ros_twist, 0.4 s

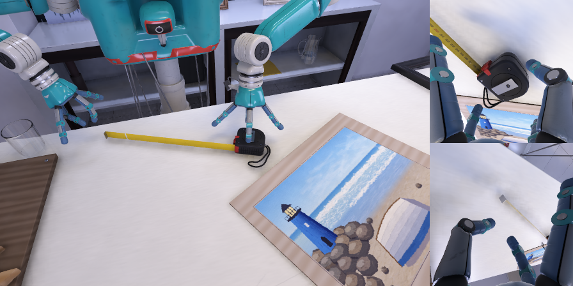R 373 -251 101, 15 39 -91, 35 84 42, 30, tips 0 -22 123, 96 0 109, 0 22 124, -96 0 109. L 491 186 65, 23 -7 -97, -92 31 -24, 97, tips 0 55 123, 96 0 109, 0 -55 123, -90 0 114. Camera 983 -11 532, -70 14 -71, 23 97 -4

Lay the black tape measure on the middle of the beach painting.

right_twist: {linear: {x: -0.018, y: 0.008, z: 0.167}, angular: {x: -0.02, y: 0.00, z: 0.00}}
right_gripper: {position: 0.030}
right_thumb: {thumb_x: 0.000, thumb_y: 0.000, thumb_z: 0.000}
right_index: {index_x: 0.000, index_y: 0.000, index_z: 0.000}
right_middle: {middle_x: 0.000, middle_y: 0.000, middle_z: 0.000}
right_ring: {ring_x: 0.000, ring_y: 0.000, ring_z: 0.000}
left_twist: {linear: {x: -0.005, y: 0.019, z: -0.004}, angular: {x: -0.03, y: -0.06, z: -0.17}}
left_gripper: {position: 0.097}
left_thumb: {thumb_x: 0.000, thumb_y: 0.000, thumb_z: 0.000}
left_index: {index_x: 0.000, index_y: 0.000, index_z: 0.000}
left_middle: {middle_x: 0.000, middle_y: 0.000, middle_z: 0.000}
left_ring: {ring_x: 0.000, ring_y: 0.000, ring_z: 0.000}
